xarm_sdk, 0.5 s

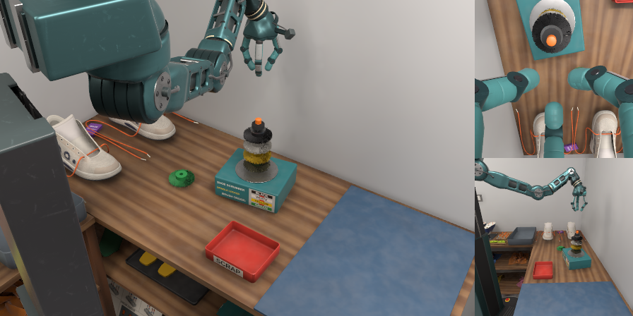R 600 311 1232, 0 0 -100, -97 24 0, 31, tips 0 -24 153, 21 12 153, -21 12 153. Base. Camera -193 -639 1839, 48 64 -60, 80 -60 0
arm.set_servo_cartesian([599.9, 310.8, 1232.4, -179.9, -0.2, -104.2])
arm.set_gripper_position(180)
arm.move_thumb(0.0, -24.2, 152.5)
arm.move_index(20.6, 11.9, 152.6)
arm.move_middle(-20.7, 11.9, 152.7)
base.move(0.0, 0.0, 0.0)

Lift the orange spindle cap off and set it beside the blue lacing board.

arm.set_servo_cartesian([600.2, 310.5, 1212.9, -179.9, -0.2, -104.2])
arm.set_gripper_position(181)
arm.move_thumb(0.0, -24.8, 152.7)
arm.move_index(20.9, 12.3, 153.0)
arm.move_middle(-20.9, 12.3, 153.0)
